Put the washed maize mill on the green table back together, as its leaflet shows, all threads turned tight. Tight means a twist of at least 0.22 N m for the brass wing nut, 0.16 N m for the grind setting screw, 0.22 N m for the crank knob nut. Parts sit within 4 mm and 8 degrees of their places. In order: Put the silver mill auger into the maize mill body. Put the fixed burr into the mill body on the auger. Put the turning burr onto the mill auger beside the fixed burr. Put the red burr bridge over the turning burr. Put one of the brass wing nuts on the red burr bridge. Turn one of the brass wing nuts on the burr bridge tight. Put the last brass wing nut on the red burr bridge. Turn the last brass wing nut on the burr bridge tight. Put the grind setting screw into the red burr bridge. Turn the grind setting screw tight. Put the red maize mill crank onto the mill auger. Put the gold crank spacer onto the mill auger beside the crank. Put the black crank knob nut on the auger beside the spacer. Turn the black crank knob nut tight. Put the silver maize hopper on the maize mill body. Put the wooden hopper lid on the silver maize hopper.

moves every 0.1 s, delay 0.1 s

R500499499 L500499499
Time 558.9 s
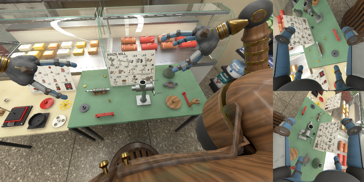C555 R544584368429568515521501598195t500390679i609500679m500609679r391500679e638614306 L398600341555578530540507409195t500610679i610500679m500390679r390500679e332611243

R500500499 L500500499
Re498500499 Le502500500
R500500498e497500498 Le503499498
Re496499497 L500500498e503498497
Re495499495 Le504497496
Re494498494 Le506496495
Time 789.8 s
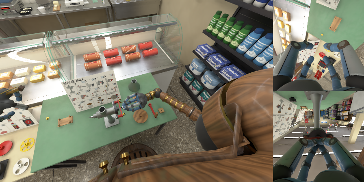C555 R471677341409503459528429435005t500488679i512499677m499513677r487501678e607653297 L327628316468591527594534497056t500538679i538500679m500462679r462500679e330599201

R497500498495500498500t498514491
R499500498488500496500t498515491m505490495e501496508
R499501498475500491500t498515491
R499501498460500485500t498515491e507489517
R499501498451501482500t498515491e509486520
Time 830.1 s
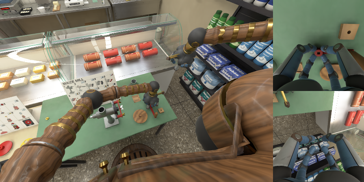C555 R569629403507591541548461578040t500470679i530500679m500529679r471500678e640526313 L524719366500600500591500459027t500523679i522500679m500477679r476500679e433621321

Lt500481489i474500483m500528483r528500483
Li474500484m500528483r528500483
Lt500481489i473500483m500529482r529501482
L499498498t500480488m500530481r530501481
L499493498i472499482r531500480
L498487498501499499500t500479488m500531480
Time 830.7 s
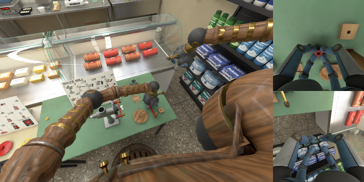C555 R569629403507591541548461578040t500470679i530500679m500529679r471500678e640526313 L524719365500600500591500459023t500521678i521500678m500478678r478500678e433621321

L494477497503496496500t500479487i471499481m500532479r532500479
L490468494504493492500t500477486i469499480m500533478r534500477
L483460492505492489500t500474483i467499477m500536476r538499473
L477456490505491488500e444505487
L474455488504491487500
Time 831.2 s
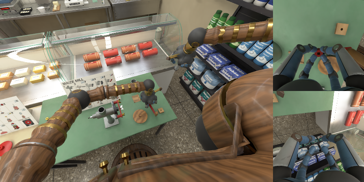C555 R569629403507591541548461579040t500470679i530500679m500529679r471500678e640526313 L518703363512599509594491469023t500521678i520500677m500479677r477500678e416620320

L472456487503492486500t500474483
R500499499 L470458487502492487500
L468459487500492487500
L467460486498492486500e454511466
L465460485497492486500i467498478r539500472e457513461
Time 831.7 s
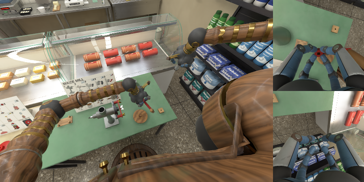C555 R570629403507591541548461579040t500470679i530500679m500529679r471500678e640526313 L503679357535592519593468483023t500521678i520501677m500479677r478499678e385624307

L463462485496493485500e459511458
L463465484496493485500
L463467485496493484500e460503454
L463469485497493483500e457493453
L461472484497493483500e452481452
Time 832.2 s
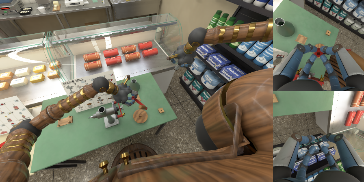C555 R570629403507591541548461579040t500470679i530500679m500529679r471500678e641526313 L484659349557579522582442498023t500521678i521501677m501479677r478499678e361629282

L460473483497493482500e450470450
L458475483496493481500t500474483i467497478m497536475r538502472e451462446
L457477482495493481500e457459444
L455479482494493481500e464460442
L453482482494493481500e474468439
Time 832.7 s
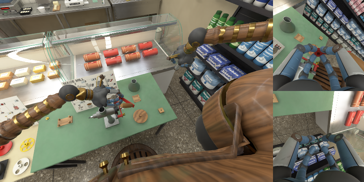C555 R570629404507591541548461579040t500470679i530500679m500529679r471500678e641526313 L463645340576558528558419512023t500521678i521501677m502478677r478498678e336613252

L452487483493493481500i467495478m496537475r538504472e490494434
L453491483492494481500e507522432
L452495482490494481500e518534435
L451499481489495482500
L451505481489496482500
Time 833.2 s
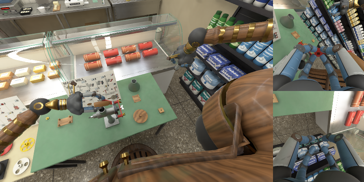C555 R570629404507591541548461578040t500470679i530500679m500529679r471500678e641526314 L438638330588534532525408530023t500521678i521501677m501478678r478498678e333613215

L452512481488496482500
L453519482486496483500
L455526483485497485500i467495478m495537474
L460533484485498486500
L464539486485499486500
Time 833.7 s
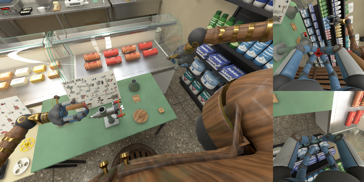C555 R570629404507591541548461578040t500470679i530500679m500529679r471500678e641527314 L413647320593514534494415552023t500520678i521500677m501478678r478499678e344623193

L469544488484499487500
L476548490484499488500
L486546494485500490500i468498479m498537474
L495541497486500492500i470500481m502537474r539499472
L503528500489500494500i472502481m504538474r540498471
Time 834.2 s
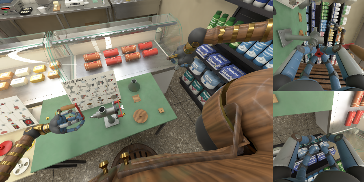C555 R570629404507591541548461578040t500470679i530500679m500529679r471500678e641527314 L400671314594501534475437573022t500520677i519496677m495478678r477502679e348630194

L507514502492500497500
L506505501496500499500
L502501500499500500500
Li471503482m505538474r540497471
hold
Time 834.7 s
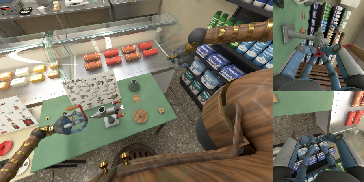C555 R570629404507591541548461578040t500470679i530500679m500529679r471500678e641526314 L402677315594500534471446579022t500520677i519497677m496478678r477502679e349632198

hold
Li470503480r541497470
hold
hold
L501500499i470504480m504538473r540496470
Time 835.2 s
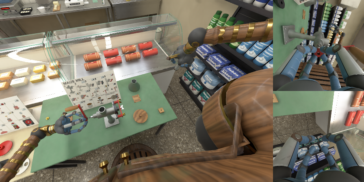C555 R570629404507591541548461578040t500470679i530500679m500529679r471500678e641526314 L402677315594500534471446579022t500520677i520498678m498478678r478501678e349632198

hold
hold
hold
L501499500503500501500
L502499501509500502500
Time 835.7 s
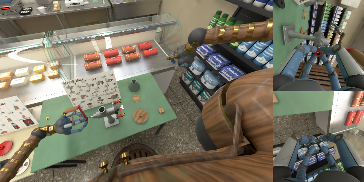C555 R570629404507591541548461578040t500470679i530500679m500529679r471500678e641526314 L402677315594500534472446579023t500520677i521499678m500478678r478499678e349632198

L503499501512500502500
L504500501508500502500m502538473r539497472
L505500500
L505499500500500500500i467500478m499538473r537499473
L505499500i465497477m495538473r535503475
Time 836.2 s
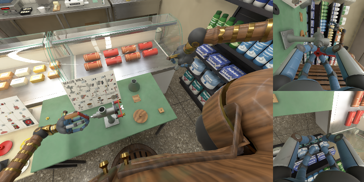C555 R570629404507591541548461578040t500470679i530500679m500529679r471500678e641526314 L404677316594498534473435571022t500520677i523503679m507478678r482493676e352636198

L505499501i464494477m490539473r532508477
L505499501i464492477m488539472r530511478
L506499501
L507499501i464491476m487539472r530512478
L508499502
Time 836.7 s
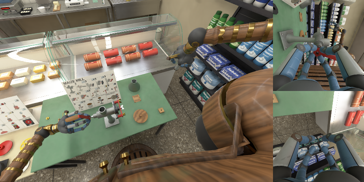C555 R570628404507591541548461578040t500470679i530500679m500529679r471500678e641526314 L406677317594498534473435571021t500519677i524503679m509478678r484491675e352636199

L510499502499500500500t501476485i463490476m487538473r530514479
L511498502497500499500t501476485i462490475m487539473r530514479
L501499501500500500500t500477485i461498473m493538474r531508478
L501499501502501501500
L503498501
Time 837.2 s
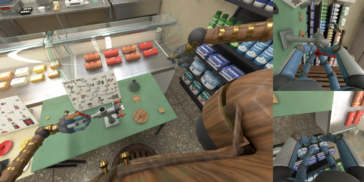C555 R570628404507591541548461578040t500470679i530500679m500529679r471500678e641527315 L406678318594498534472436571022t500519677i523502679m506477678r482493676e353636199

hold
hold
Li462496473m492538474r532508478
L504498501497500500500
L504497501489500500500
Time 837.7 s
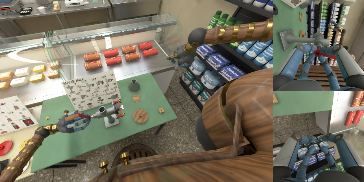C555 R570628404507591541548461578040t500470679i530500679m500529679r471500678e641526314 L406677318594498534473436572022t500519677i524503679m507477678r482492675e352636199

L505496500483500500500
L506496500481500500500
L506495500481500500500
L507495500481500500500
L508495501484500500500
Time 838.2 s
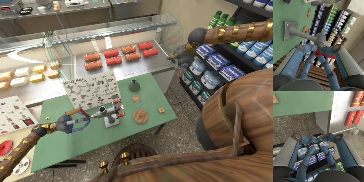C555 R570628404507591541548461578040t500470679i530500679m500529679r471500678e642527314 L406677318594508533473462588022t500519677i524503679m507477678r483492675e345627200

L509496501491500500500i462495473r532509478
L510497502
L512497502
L514497503i462498473m493538474r532508478
L515498503
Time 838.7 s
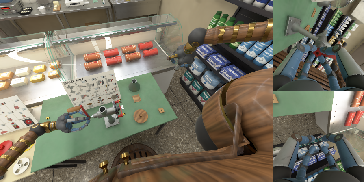C555 R570628404507591541548460578040t500470679i530500679m500529679r471500678e642526315 L407676318594512532472473592022t500519676i524502679m507477678r483492675e341621202

L502498500500500500500
hold
hold
L504499499
hold
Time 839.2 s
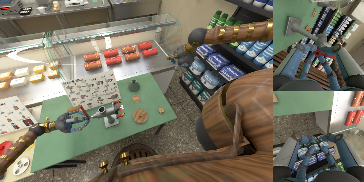C555 R570629404507591541548461578040t500470679i530500679m500529679r471500678e641527314 L405676317594513532472473592022t500519677i524503679m507478678r483492675e340621201

hold
hold
L506498499501499500500
L507498498
L509498498501499499500
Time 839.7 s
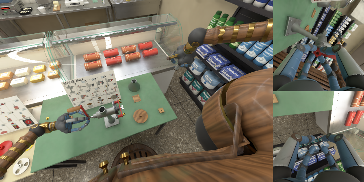C555 R570629404507591541548461578040t500470679i530500679m500529679r471500678e641526314 L406676317594512533471472592022t500519677i524503679m507478678r483492675e341621201

L510499500
L512498501
L513498501
L514498502
L516498502
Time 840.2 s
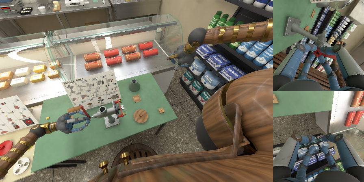C555 R570628404507591541548460578040t500470679i530500679m500529679r471500678e642526314 L407676318593512534470472591021t500520677i524504679m508478677r483492675e342622200

L517498502497501499500
L502499500500500500500
hold
hold
L504498499
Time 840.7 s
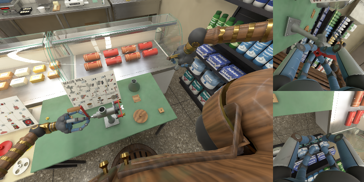C555 R570629404507591541548461578040t500470679i530500679m500529679r471500678e641527314 L406676317593512534470472591021t500520677i524505679m508479677r484492674e341622200

hold
hold
L505498499499498500500
L507497497498495500500
L509497497498495500500
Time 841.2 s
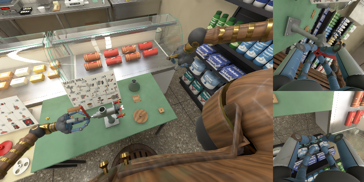C555 R570629404507591541548461578040t500470679i530500679m500529679r471500678e642526314 L406676317592512536468473591021t500520677i524505679m508479677r484492674e342622199

L510497498499497499500
L511498499
L512498501
L513498502500501500500
L515498502
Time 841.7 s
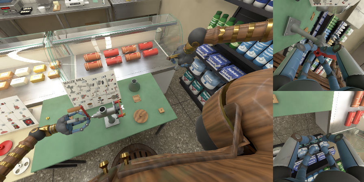C555 R570628404507591541548460578040t500470679i530500679m500529679r471500678e642526314 L407676317591512540463475590021t500520677i524505679m509479677r484492674e343622195

L516498502499501499500
L517497501495501498500
L502498500500500501500
L502499500
hold
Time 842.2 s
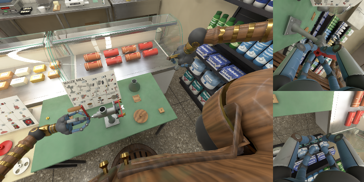C555 R571629404507591541548461578040t500470679i530500679m500529679r471500678e642527314 L407676317591513540464476590021t500521677i524505679m509480677r484492674e342620195

hold
hold
hold
hold
L506498499500499499500
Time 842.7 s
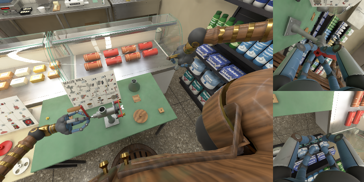C555 R570628404507591541548461578040t500470679i530500679m500529679r471500678e642527314 L406676317591513540464475590021t500521677i524505679m509480677r485492674e342621195

L508498498500499498500
L509498498
L511498500
L512498501
L513498501
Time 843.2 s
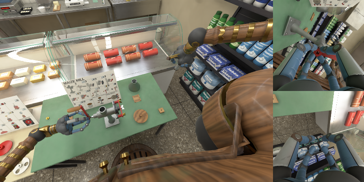C555 R570628404507591541548460578040t500470679i530500679m500529679r471500678e642526314 L407676317590512542462476589021t500521677i524506679m509480676r485492674e343622194

L515498502
L516498502
L518498502497500498500
L519498502493500496500
L502498500502501501500
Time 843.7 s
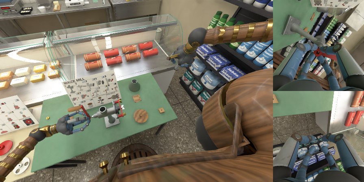C555 R571628404508591541548460578040t500470679i530500679m500529679r471500678e643527315 L408676317590512542461480590021t500521677i525507679m510481676r485492674e344621194

hold
hold
hold
L505499500500500500500
hold
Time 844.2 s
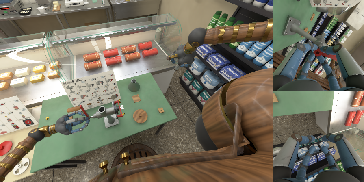C555 R570628404507591541548461578040t500470679i530500679m500529679r471500678e641527314 L406676317590512542462477589021t500521677i524506679m509480676r485492674e342621194

hold
L503499499
L501499498
L501499497501499500500
L500499496501498499500
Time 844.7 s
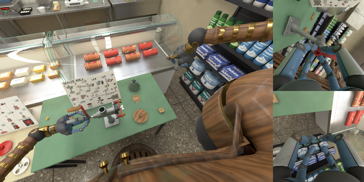C555 R570629404507591541548461578040t500470679i530500679m500529679r471500678e641526314 L406676317590512542461477589021t500521677i524506679m509480676r485492674e342621194

L501499496
L500500497500499499500
L500500498500499499500
hold
hold
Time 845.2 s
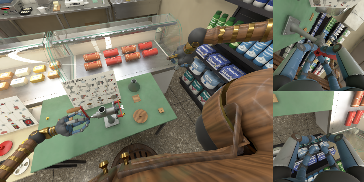C555 R570629404507591541548461578040t500470679i530500679m500529679r471500678e641526314 L406676316589510544459477588021t500521677i524506679m509480676r485492674e344623191

hold
hold
L499499498
hold
L499499498
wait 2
